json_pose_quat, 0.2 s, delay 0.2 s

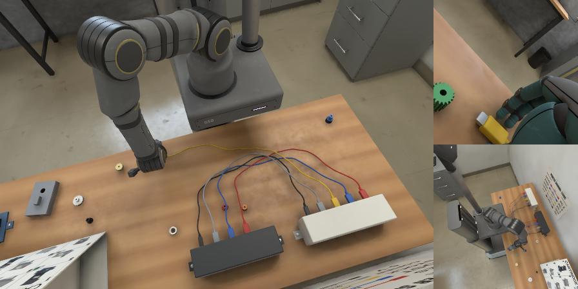R 152 -238 12, 0 0 -100, -100 -1 0, 30, tips 13 18 104, 18 61 106, 3 61 105. Base. Camera 586 -76 769, -49 5 -87, 25 97 -8
{"arm": {"position": [0.152, -0.238, 0.012], "rotation": [0.003, 0.712, -0.702, -0.001], "gripper": 0.030, "thumb": [0.013, 0.018, 0.104], "index": [0.018, 0.061, 0.106], "middle": [0.003, 0.061, 0.105]}, "base": [0.000, 0.000, 0.000]}

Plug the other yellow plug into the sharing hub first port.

{"arm": {"gripper": 0.015, "thumb": [0.013, 0.024, 0.105], "index": [0.018, 0.051, 0.106], "middle": [0.003, 0.051, 0.105]}}
